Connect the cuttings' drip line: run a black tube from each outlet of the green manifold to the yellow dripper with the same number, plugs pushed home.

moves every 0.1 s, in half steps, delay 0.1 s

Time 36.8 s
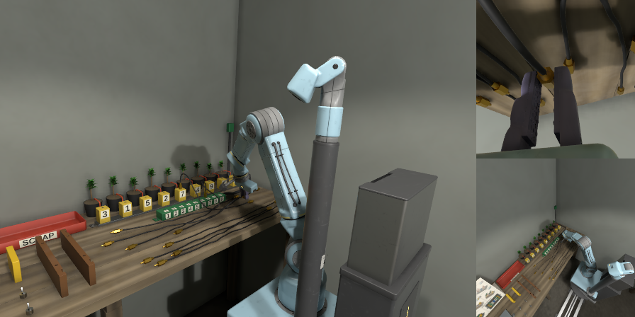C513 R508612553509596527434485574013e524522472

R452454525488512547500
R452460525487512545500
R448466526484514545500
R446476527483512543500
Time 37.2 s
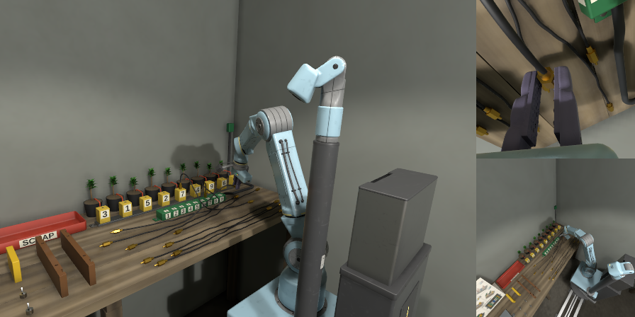C513 R497602559478596518449473582013e529522478

R444484531480512542500
R442494532476512540500
R440502533475510541500
R439506532473510542500
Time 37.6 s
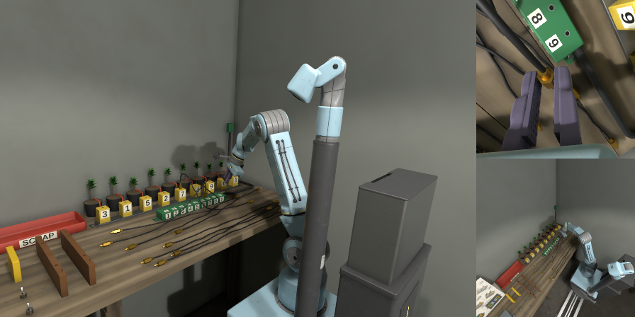C513 R484599565451587506465475590013e527527489

R440506533472510541500
R440506529473508538500
R439506524473508538500
R437508511471508536500
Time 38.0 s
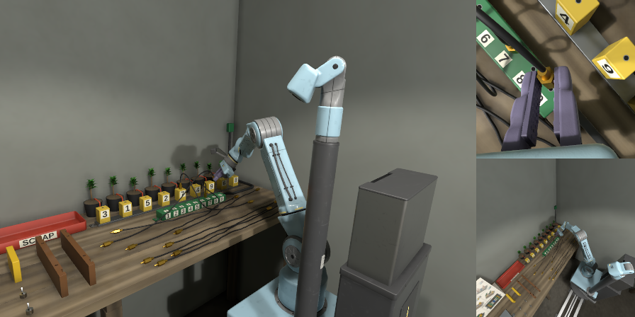C513 R471599571427568493478486596013e524535502

R437510497474506532500
R438512491483502521500
R446512491491500508500
R469508494
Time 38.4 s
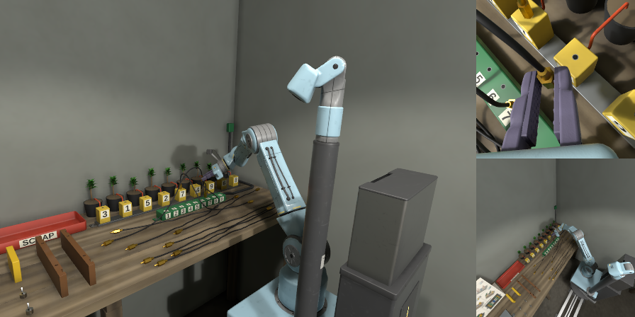C513 R457601571415551486482498598013e520541507

R491504497
hold
hold
R492502520
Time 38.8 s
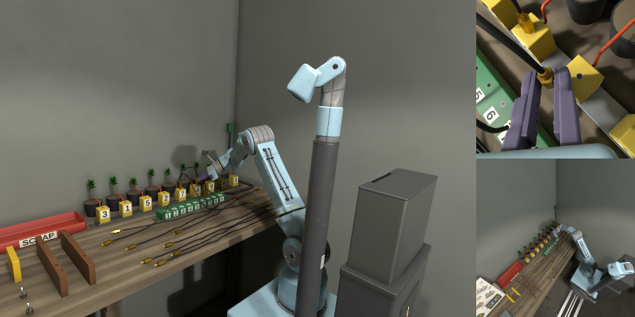C513 R455602570415551485482499598013e519541507

R483504536498500501500
R485510532
R492510517
R497514507
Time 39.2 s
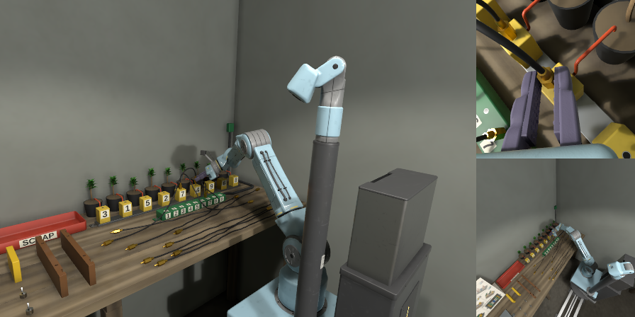C513 R452603576415551485482500598013e517546512

R499516503
R500518500502500499500
R500526500501500497500e488508501
R500534500499500496500
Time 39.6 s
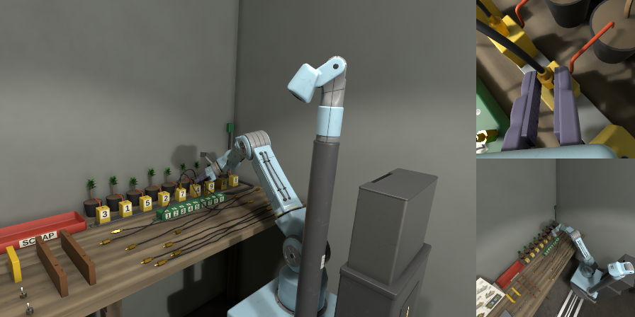C513 R452606577415550485482499598013e516547513

R500536500
R499540498500500493500
R497542499
hold
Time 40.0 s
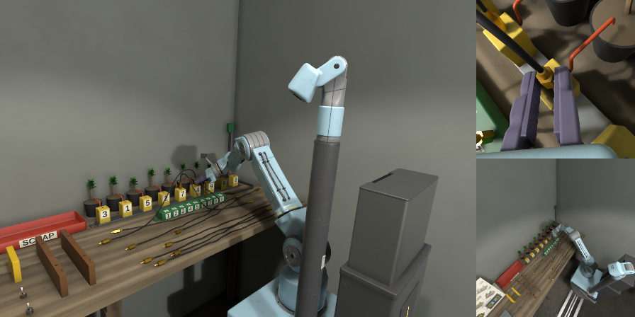C513 R452607577414549486483499598013e516548513

hold
hold
hold
R500514500499500496500
R500502500499500498500
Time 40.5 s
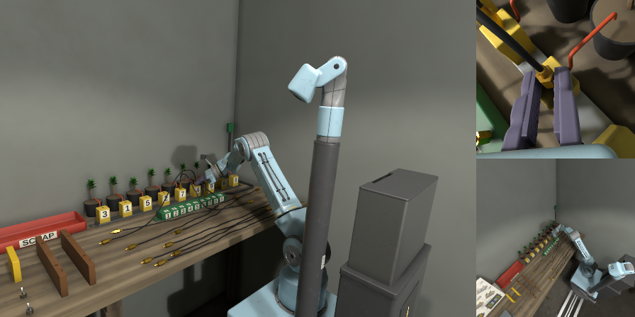C513 R452608577415550485483500598013e516548514

R499498498
R499496498
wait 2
R500498500
R500500500500500500511
hold
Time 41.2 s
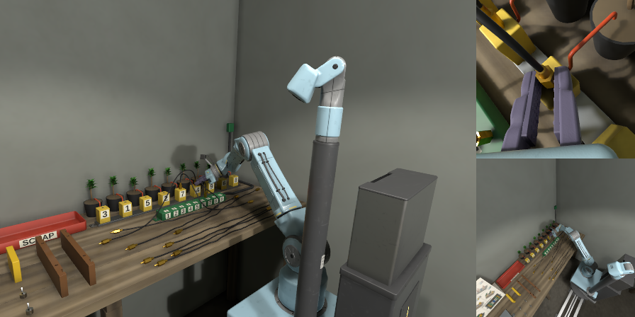C513 R452608577415550485483500598013e516548513

hold
hold
R504498499
R521480505
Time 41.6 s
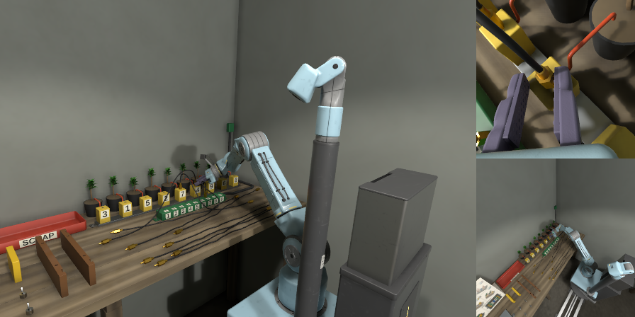C513 R452608577415550485483500599024e516548513

R538460510
R543442510503498501500
R533434502504496499500
R531416489507494500500
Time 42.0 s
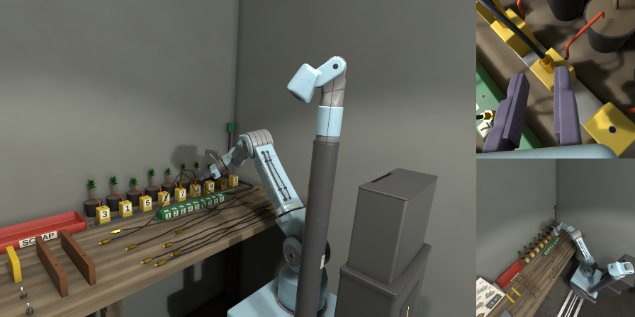C513 R459598578415550485482499598024e522543511

R534402475513490498500
R536402454524482500500
R536414432534472501500
R543440413546460500500
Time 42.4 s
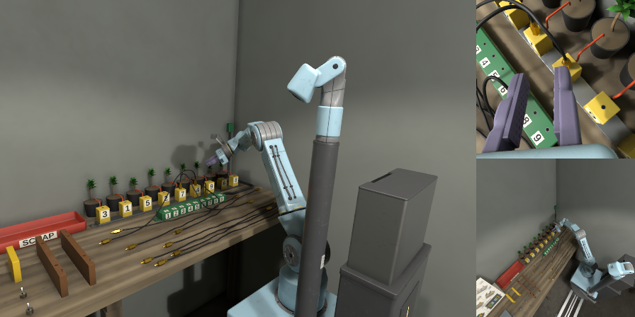C513 R466578571417553483471484595024e530532500

R547464398556452501500
R545484392559448501500
R540496391559446501500
R524502392559444501500
